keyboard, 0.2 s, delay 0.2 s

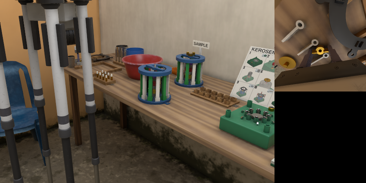R -443 541 2126, 1 100 -2, 96 -1 27, 51. Base. Camera 558, 0 35 93, 100 0 0

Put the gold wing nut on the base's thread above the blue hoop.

> d4 r47 s5 e3 x9
